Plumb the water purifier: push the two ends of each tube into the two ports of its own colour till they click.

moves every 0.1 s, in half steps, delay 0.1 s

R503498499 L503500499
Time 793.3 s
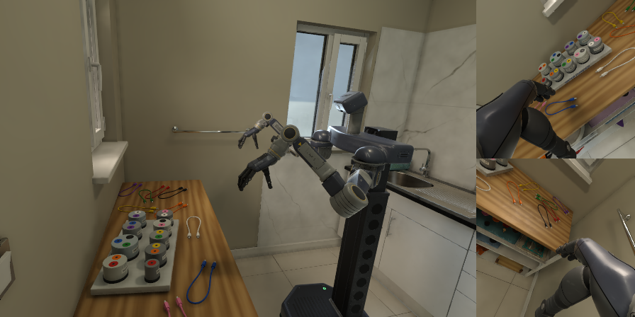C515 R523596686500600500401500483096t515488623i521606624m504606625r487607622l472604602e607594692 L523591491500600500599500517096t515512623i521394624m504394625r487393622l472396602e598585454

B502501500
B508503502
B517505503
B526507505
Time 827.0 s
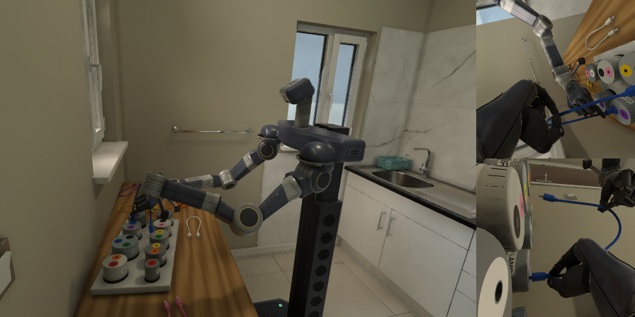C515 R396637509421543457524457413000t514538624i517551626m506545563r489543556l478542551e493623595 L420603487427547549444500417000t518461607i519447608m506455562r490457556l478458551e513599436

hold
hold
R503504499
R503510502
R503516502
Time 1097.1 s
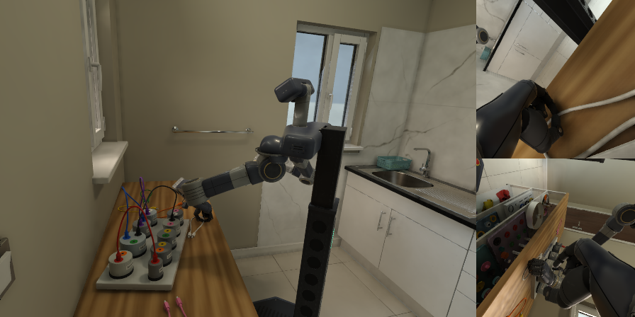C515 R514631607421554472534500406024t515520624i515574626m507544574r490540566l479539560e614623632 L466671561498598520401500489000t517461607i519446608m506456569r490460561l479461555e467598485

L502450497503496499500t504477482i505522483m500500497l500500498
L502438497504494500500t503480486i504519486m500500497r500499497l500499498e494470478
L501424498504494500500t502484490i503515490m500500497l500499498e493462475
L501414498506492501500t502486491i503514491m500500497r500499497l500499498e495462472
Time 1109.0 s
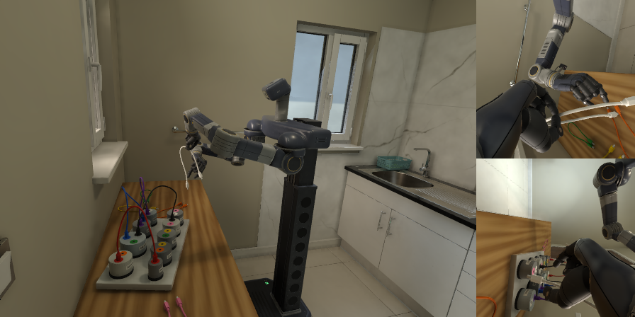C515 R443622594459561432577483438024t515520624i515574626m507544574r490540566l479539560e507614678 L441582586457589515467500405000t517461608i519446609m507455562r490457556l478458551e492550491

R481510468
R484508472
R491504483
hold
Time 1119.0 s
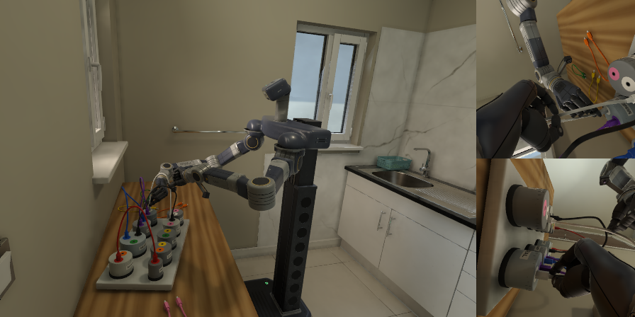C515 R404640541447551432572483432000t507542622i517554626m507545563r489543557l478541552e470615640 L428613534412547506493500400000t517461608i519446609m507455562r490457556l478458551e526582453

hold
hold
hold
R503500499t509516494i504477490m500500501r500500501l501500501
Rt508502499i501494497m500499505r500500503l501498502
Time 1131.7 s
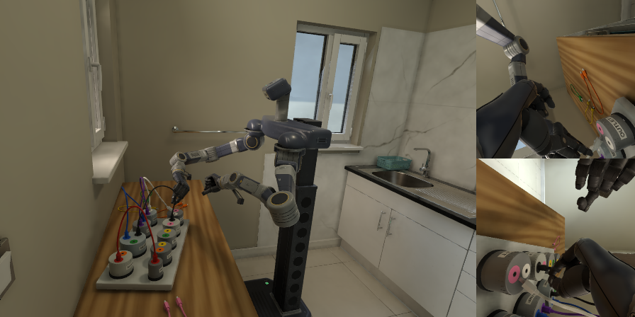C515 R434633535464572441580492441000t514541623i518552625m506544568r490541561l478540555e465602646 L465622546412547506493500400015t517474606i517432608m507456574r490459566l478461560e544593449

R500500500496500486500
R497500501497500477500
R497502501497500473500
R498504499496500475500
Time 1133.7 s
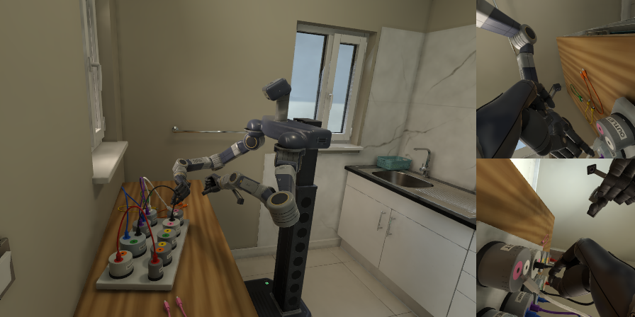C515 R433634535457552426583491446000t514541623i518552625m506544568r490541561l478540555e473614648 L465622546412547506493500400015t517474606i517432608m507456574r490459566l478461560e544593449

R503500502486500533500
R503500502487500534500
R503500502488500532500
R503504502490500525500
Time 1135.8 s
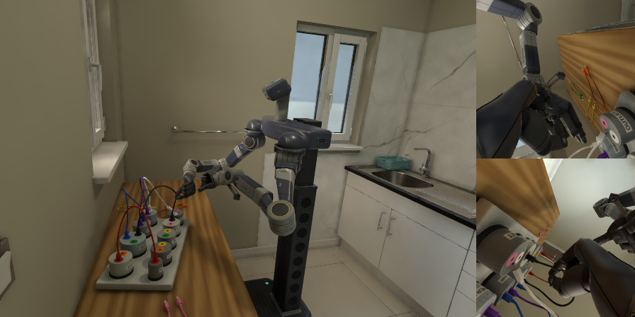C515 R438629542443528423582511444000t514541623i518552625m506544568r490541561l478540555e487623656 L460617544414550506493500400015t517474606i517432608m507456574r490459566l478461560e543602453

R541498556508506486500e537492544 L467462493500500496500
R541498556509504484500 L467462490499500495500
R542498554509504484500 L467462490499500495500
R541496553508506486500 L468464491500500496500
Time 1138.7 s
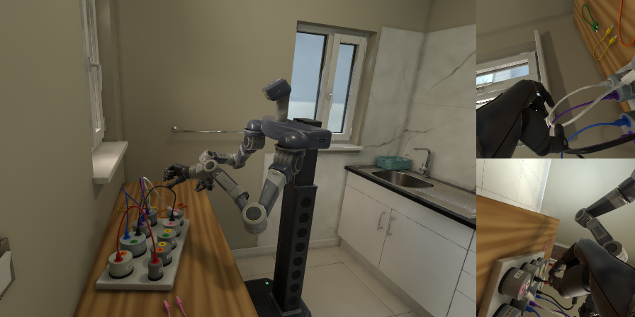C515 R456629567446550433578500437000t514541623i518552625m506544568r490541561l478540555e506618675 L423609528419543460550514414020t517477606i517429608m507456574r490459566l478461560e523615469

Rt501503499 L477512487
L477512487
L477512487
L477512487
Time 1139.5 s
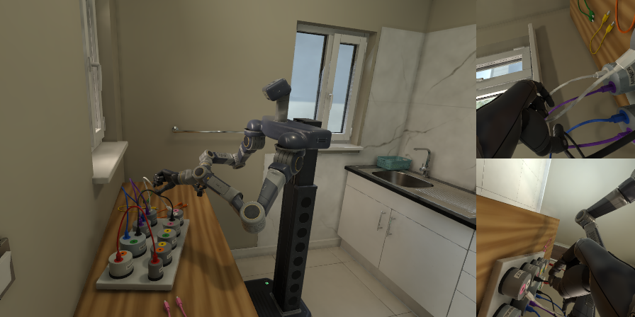C515 R456629567446550433578500437000t514541623i518552625m506544568r490541561l478540555e506618675 L413614523419543460550514414020t517477606i517429608m507456574r490459566l478461560e522613469

hold
hold
L503500499t501496500i500504500
Lt501495500i500505500
hold
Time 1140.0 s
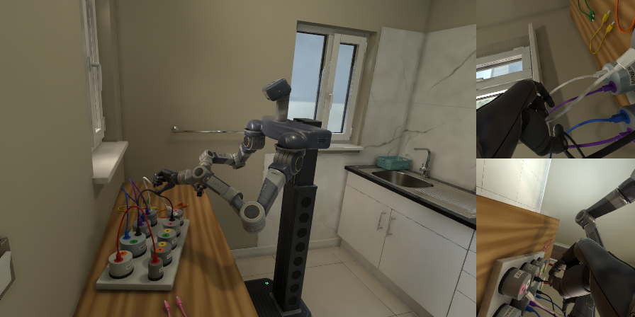C515 R456629567446550433578500437000t514541623i518552625m506544568r490541561l478540555e506618675 L413614523419543460549514414018t517476606i517430608m507456574r490459566l478461560e522613469

Li501505500
Lt500498500i500505500
Li500505500
Lt500497500i500505500
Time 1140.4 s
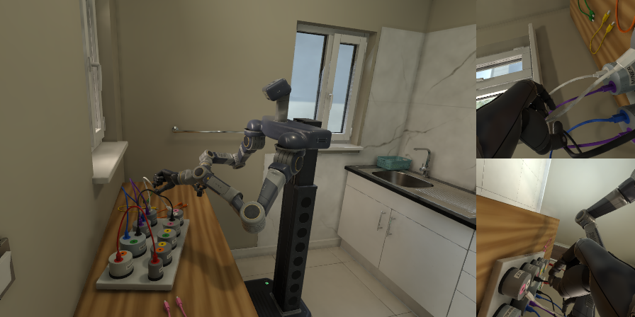C515 R456629567446550433578500437000t514541623i518552625m506544568r490541561l478540555e506618675 L413614523419543460549514414011t517472606i518437608m507456574r490459566l478461560e522613469

Lt501497500i501505500
Lt501496500i501505500
Lt501496500i501505500
Lt500496500i500505500
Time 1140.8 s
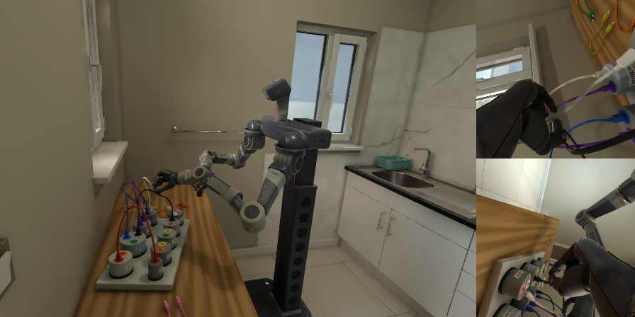C515 R456629567446550433578500437000t514541623i518552625m506544568r490541561l478540555e506618675 L413614523419543460549514414003t517468606i519443608m507456574r490459566l478461560e522613469

Lt500497500i500505500
Lt500497500i500505499
Lt500497500i501505499
Lt500497500i501505499
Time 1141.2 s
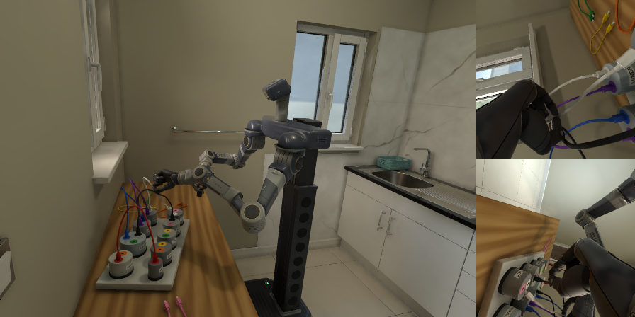C515 R456629567446550433578500437000t514541623i518552625m506544568r490541561l478540555e506618675 L413614523419543460549514414000t517465606i519448608m507456574r490459566l478461560e522614469

Lt500496500
Lt500495500
Lt500499499i500502498
Lt501489493i502512491m500500499r500500499l501500499
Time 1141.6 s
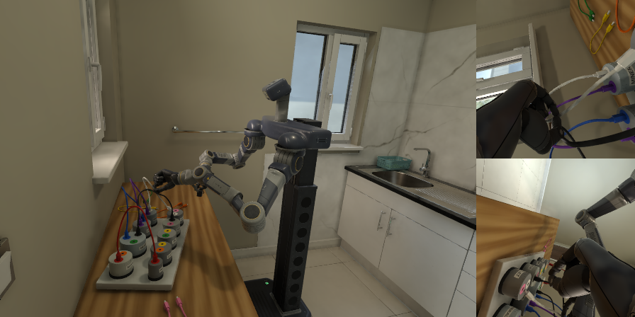C515 R456629567446550433578500437000t514541623i518552625m506544568r490541561l478540555e506618675 L413614523419543460549514414000t517463608i519448610m507456574r490459566l478461560e522614469

Lt503479486i505520483m500500497r500500497l501500497
Lt504473479i506525476
Lm500500497r500500497
Lm500500497r500500497l501500498
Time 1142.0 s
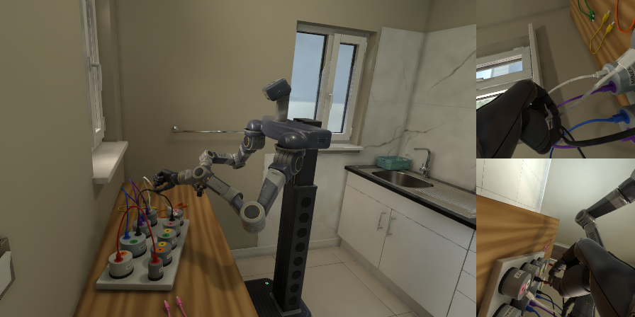C515 R456629567446550433578500437000t514541623i518552625m506544568r490541561l478540555e506618675 L413614523419543460549514414000t518462607i519449609m507456571r490459563l479461557e522614469

Lt504474480m500500497l501500498
Lm500500497r500500497l501500498
Lm500500497r500500497l500500498
Rt500497500i500503501m500500501r500500501l501500501 Lm500500497l500500498
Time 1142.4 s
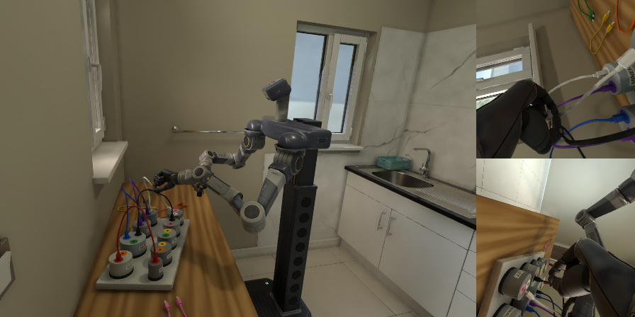C515 R456629567446550433578500437000t514541623i518552625m506544568r490541561l478540555e506618675 L413614523419543460549514414000t518462607i519448609m507456567r490460560l479461554e522614469

Rt500487501i499513502m500500504r500500502l500500502 Lm500500497r500499497l500500498
Rt500481501i498520501m500500506 Lm500500497l500499498
Ri498517500r500500502l500500502
Ri498509499r500500502l500500502 Lm500499498r499499499
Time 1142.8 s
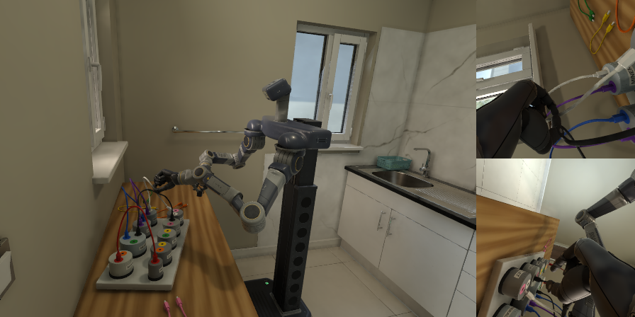C515 R456629567446550433578500437012t514528624i517566627m506544573r490541563l478540557e506618675 L413614523419543460549514414000t518462607i519448609m507456564r490459557l479460552e522614469

Ri499503499r500500502 Ll500499499
Rt501500500r500500502 Lr499499499
R505498503l501499501 Lr500499499l500499499
R519490520
R531478534499500497500 L502498501499502497500r500499500
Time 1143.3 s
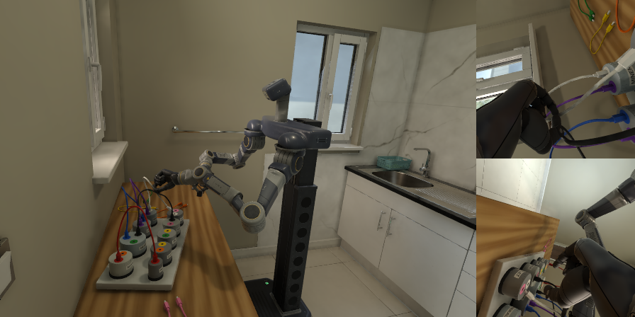C515 R456628567446550433578500437021t515522624i515572626m506544574r490541565l478540559e507618675 L413614523419543460549514414000t518462607i519448609m507455563r490458556l478459551e522614469

R521464519504504486500 L505488507499510490500r500499500
R501456487508506474500t500501500e435456509 L506480513501518482500
R477462452511508465500 L505476515501526475500
R459470428511510460500 L504472516499530469500
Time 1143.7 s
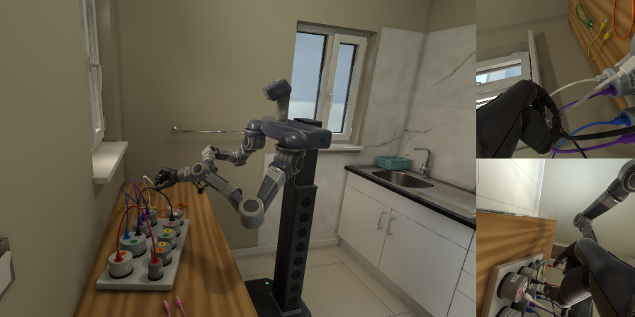C515 R460622570450557435576494435020t515523624i515572626m506544574r490541566l479539560e505613678 L414612525420549466544511411000t518462607i519448609m507455563r490457556l478458551e519605465

R451472416512510459500 L504468516499532465500e469402487
R449470413512510459500 L508464523502534464500e465436508
R444476429508508470500 L510464527503532467500e465456517
R443486455502504485500 L509470524502528473500e467468520
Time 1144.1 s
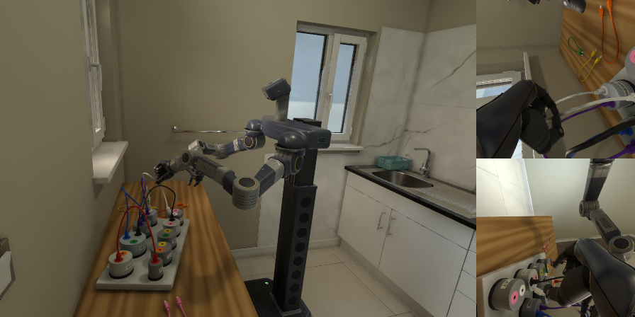C515 R450616553466576445567478429019t515523624i515572626m506544574r490541566l479539560e477600666 L414607529428567483524501403000t518462607i519448609m507455563r490457556l478458551e512584462

R458494481500502496500 L507480516503518483500
R484498495 L507492508
R500500500 L505498503
hold
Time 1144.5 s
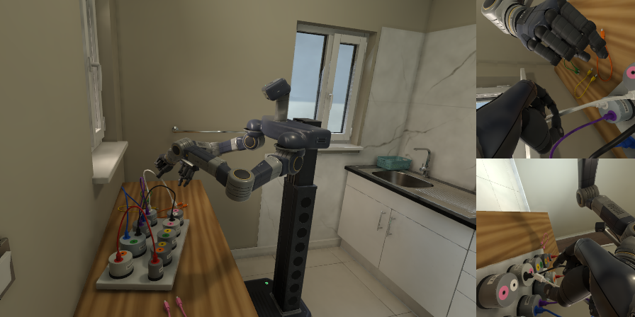C515 R441615547471580447564475427019t515523624i515572626m506544574r490541566l479539560e469597659 L415603533436576493511500401000t518462607i519448609m507455563r490457556l478458551e508580464

hold
hold
hold
hold
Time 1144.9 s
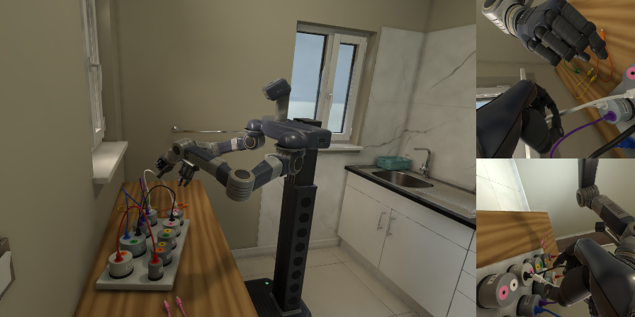C515 R441615547471579447564475427019t515523624i515572626m506544574r490541566l479539560e469598659 L415603533436576493511500401000t518462607i519448609m507455563r490457556l478458551e508580464

hold
R495512485488504500500t500496500i499504500
R487528470478506501500
R484536461473508503500e521564475
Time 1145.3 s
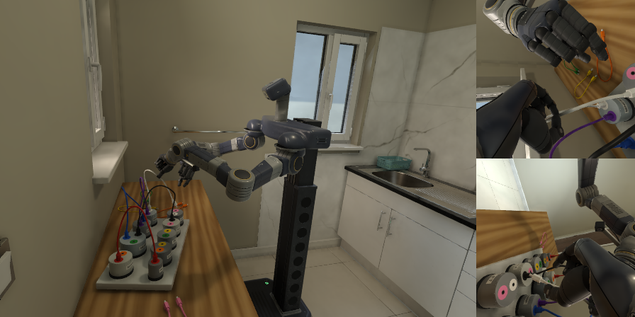C515 R440616546470577444563472428020t515523624i515573626m506544574r490541566l479539560e470600658 L416603533436576493511500401000t518462607i519448609m507455563r490457556l478458551e508580464

R482536460473508503500
R483532462480506502500 L502498501
R484524468487502502500
R482516471
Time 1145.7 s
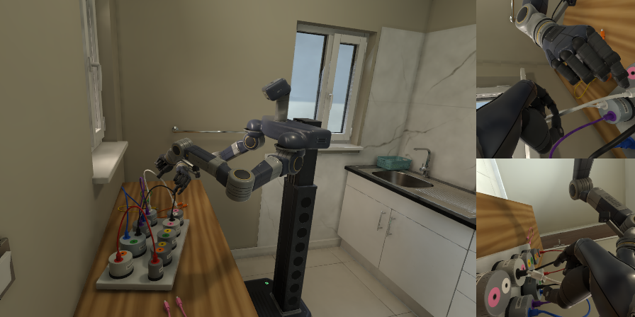C515 R435624536465565432560460431025t515520624i515576626m506544574r490541566l479539560e475614651 L415603533436576493511500401000t518462607i519448609m507455563r490457556l478458551e508580464

R484514475497500501500
R491508483
R499502495
hold
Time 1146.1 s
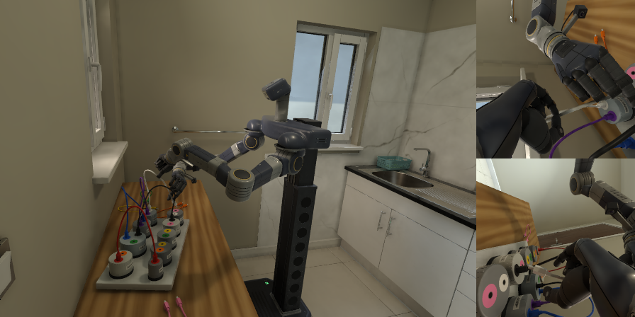C515 R432627532465564431560458432025t515520624i515576626m506544574r490541566l479539560e473616647 L415603533436576493511500401000t518462607i519448609m507455563r490457556l478458551e508580464

hold
hold
R501500498t500504500i500496500
R500500496t500505500i500495500
R500498496t500505500i500495500
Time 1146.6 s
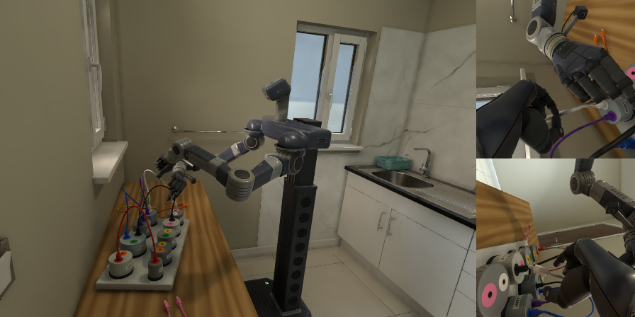C515 R432627531465564431560459432023t515521624i515574626m506544574r490541566l479539560e473616646 L415603533436576493511500401000t518462607i519448609m507455563r490457556l478458551e508580464

Rt500504500i500495500
Rt500503500i500495500
Rt500503500i500495500
Rt500503500i500495500
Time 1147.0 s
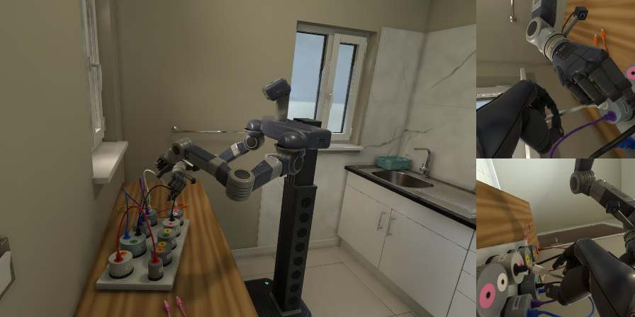C515 R432626531465563431560459432014t515526624i515568626m506544574r490541566l479539560e473615646 L415603533436576493511500401000t518462607i519448609m507455563r490457556l478458551e508580464

Rt500504500i501495500
Rt500504500i501494500
Rt500504500i501494500
Rt500504500i500495500
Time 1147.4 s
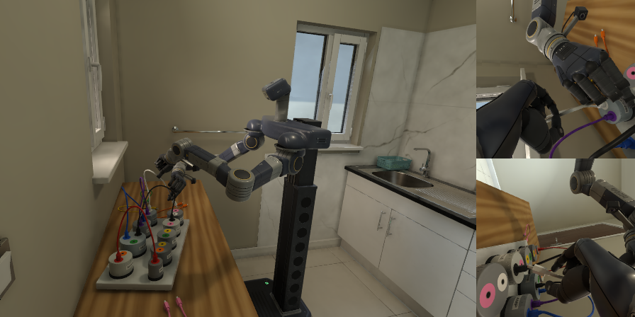C515 R431626531465564431560459432007t515531624i516561626m506544574r490541566l479539560e473615646 L415603533436576493511500401000t518462607i519448609m507455563r490457556l478458551e508580464

Rt500504500i500495500
Rt500504500i501494500
Rt500504500i501494499
Rt500504500i501495499
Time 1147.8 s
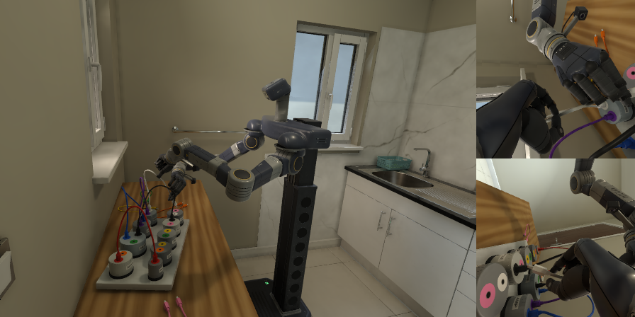C515 R431626531465564431560459432000t515535624i516556626m506544574r490541566l479539560e473615646 L415603533436576493511500401000t518462607i519448609m507455563r490457556l478458551e508580464

Rt500504500i500497499
Rt500504500i500498500
Rt499504500i500496499
Rt500505500i501495499
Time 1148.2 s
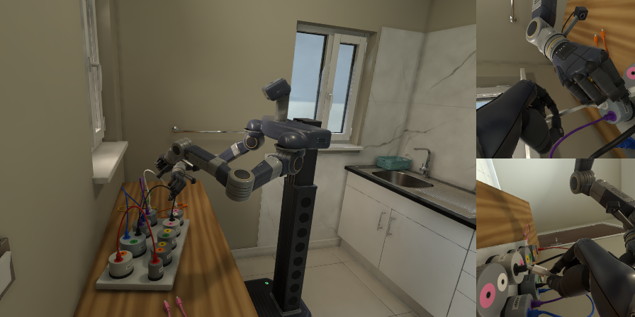C515 R431626531465564431560459432000t515538625i516553626m506544574r490541566l479539560e473615646 L415603533436576493511500401000t518462607i519448609m507455563r490457556l478458551e508580464

Rt500507499i501494498
Rt500508499i500498499 Li506525477
Rt500506498i501495498 Lt502482487i504517485m500501502r500501502l500501501
Rt501510496i502489496m500500498r500500498l500500498 Lt500497496i500499495m499501506r500501504l501502506
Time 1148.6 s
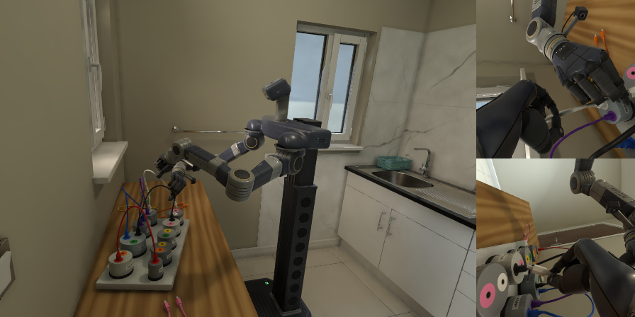C515 R431626531465564431560459432000t515541625i516555626m506544574r490541566l479539560e473615646 L415603533436576493511500401000t518462607i519448609m507455563r490457556l478459551e508580464

Rt501511495i502485495m500500497r500500497 Lt499510500i498485498m499501510r500502508l501502505
Rl501500497 Lt500514502i498483499r500501505l500501504
Rm500500497r500500497 Lt500516503i498483501m500500505l500500502
Rm500500497r500500497l501501497 Lt500507500i499494501m500500502r500500502l500500502
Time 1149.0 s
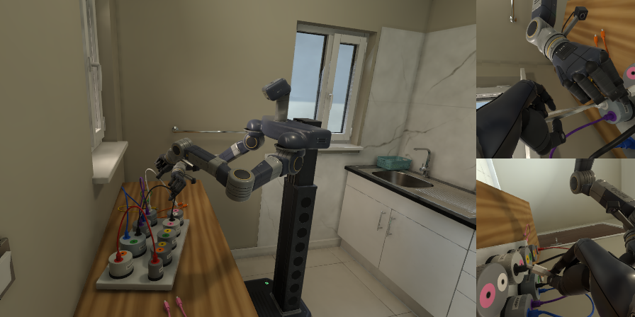C515 R431626531465564431560459432000t515540625i517552626m506544572r490540563l479539557e473615646 L415603533436576493511500401011t517472607i517434607m506456572r490459563l478461556e508580464

Rm500500497 Lt500501499m500500502
Rt501513496i502488496m500500497r500500497l500500498 L506496501t500498499i500502500m500500501r500500502l500500502
Rm500500497l500500498 L521478500r500500502
Rt501514495i503487495m500500497r500501497l500500498 L538460494i500501500
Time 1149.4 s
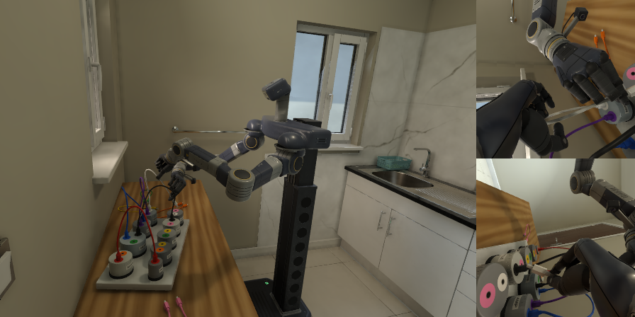C515 R431626531465564431560459432000t516539625i517551626m506544568r490540560l479540554e473615646 L416602533436577493511500401016t517475607i517431608m506456574r490459565l478461558e508580464

Rt501515495m500500497l500501498 L545462466r500501501l501500501
R504500500499502502500i502486495m500500497 L545478438e549500463
R505504503496502511500t500515494r499501498l500501499 L549508431499498502500
R508508507492500526500t500516494i500485494m500501498l500501499e525524510 L559534442499498506500
